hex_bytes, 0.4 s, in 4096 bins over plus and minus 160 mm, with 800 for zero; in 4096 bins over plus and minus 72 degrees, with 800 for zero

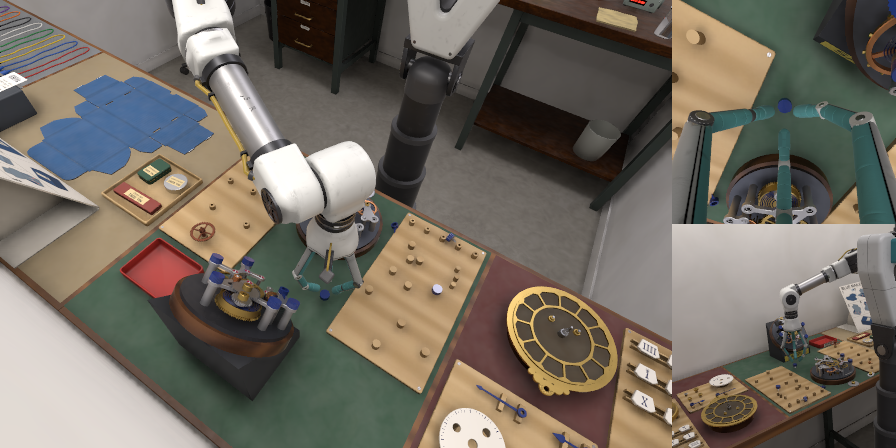R 32 637 344, 0 100 0, -81 0 59, 27, tips 0 -20 199, 17 10 199, -17 10 200. Camera 1547, 6 79 61, 100 -8 0

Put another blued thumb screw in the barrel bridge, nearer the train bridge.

8487E68968007FA6DAD86800800800800800800800800800
